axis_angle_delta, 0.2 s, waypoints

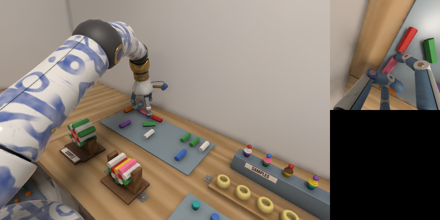R 704 158 848, 17 -6 -98, -96 23 -18, 50, tips 0 29 102, 32 18 148, -30 17 147. Base. Camera 81 -240 1252, 79 39 -48, 47 -88 7

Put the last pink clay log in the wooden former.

position: -1.6 -0.8 2.1; rotation: 0.00 -0.01 -1.00 2.3; gripper: 3.5; thumb: 0.0 0.0 0.0; index: -0.7 -0.1 -0.1; middle: 0.7 -0.1 -0.1
base: 0.0 0.0 0.0
